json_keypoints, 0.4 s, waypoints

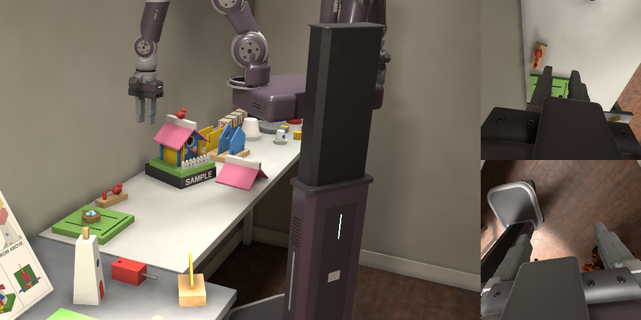R 191 -435 295, 1 -1 -100, 0 -100 1, 94. L 214 455 261, 0 1 -100, -82 -58 -1, 26. Base. Camera -1333 1049 734, 80 -49 -34, -51 -86 4
{"right": {"points": [190.7, -434.0, 415.1, 191.3, -378.4, 294.5, 191.4, -492.4, 295.8]}, "left": {"points": [213.5, 453.1, 381.3, 194.7, 441.4, 261.1, 232.6, 468.2, 261.5]}, "base": [0.0, 0.0, 0.000]}

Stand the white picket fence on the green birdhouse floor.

{"right": {"points": [190.8, -434.6, 415.0, 191.4, -378.8, 294.4, 191.5, -492.7, 295.5]}, "left": {"points": [300.0, 327.8, 394.6, 282.0, 316.3, 274.3, 320.7, 342.0, 275.0]}, "base": [-0.1, 0.0, 0.000]}
